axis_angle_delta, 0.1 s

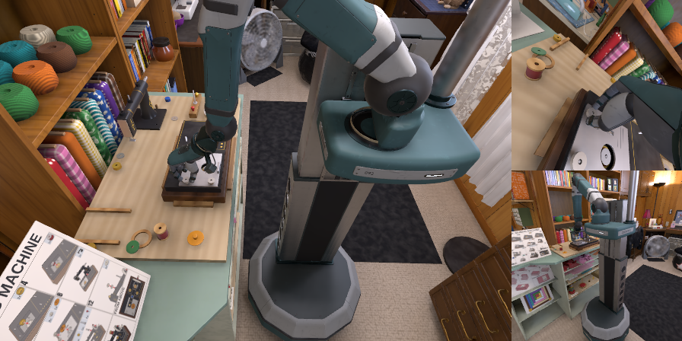R 21 -461 964, 0 -2 -100, -15 -99 2, 7, tips 13 32 125, 15 64 125, 7 44 70. Base. Camera 545 -262 1606, -66 1 -75, -2 100 2

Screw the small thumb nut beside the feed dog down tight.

position: 0.0 0.0 0.0; rotation: -0.23 0.60 -0.77 0.2; gripper: 1.3; thumb: 0.1 -0.4 0.0; index: 0.1 0.4 0.0; middle: 0.0 0.0 0.0
base: 0.0 0.0 0.0
